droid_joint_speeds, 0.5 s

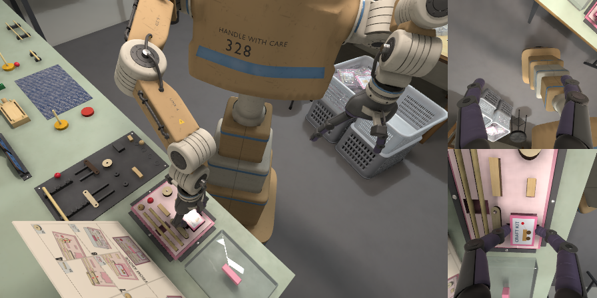R joints 85 -2 -115 56 -66 8 5, 444 -107 23, 0 0 -100, -83 55 0, 40, tips 0 -27 146, 0 29 147. L joints 142 33 -118 129 -65 34 -87, 299 234 290, 0 0 -100, 0 -100 0, 126, tips 0 75 146, 0 -74 147. Torso joints 537. Base. Camera 748 -13 757, -61 -5 -79, -18 98 8

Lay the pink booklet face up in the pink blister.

[0.00, 0.00, 0.00, 0.00, 0.00, 0.00, 0.00, 0.63, 0.000, -0.011, 0.001, 0.000, 0.015, 0.002, 0.00, 0.00, 0.00, 0.00, 0.00, 0.00, 0.00, 0.00, 0.000, 0.000, 0.000, 0.000, 0.000, 0.000, 0.000, 0.000, 0.000, 0.000]
